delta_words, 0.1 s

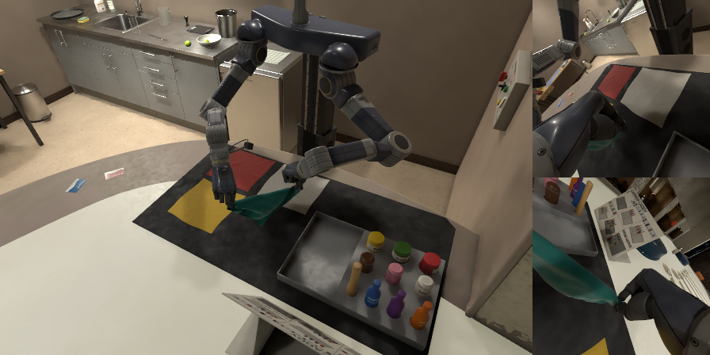R -157 823 782, -6 99 -10, 26 -8 -96, 0, tips 14 39 125, 17 53 126, 7 45 63, -10 43 56, -22 41 51. L 80 805 838, -1 100 2, 49 2 -87, 0, tips 7 -51 122, 19 -37 120, 6 -46 63, -10 -43 56, -22 -42 51. Base. Camera 989, -3 67 74, 100 4 0

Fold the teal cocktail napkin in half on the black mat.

R left 6 up 13 near 4 ccw 2t503526489i504476489m500500500r500500500l501500500 L right 0t510484494i501509494m500501500r500500500l500500500 B500500500
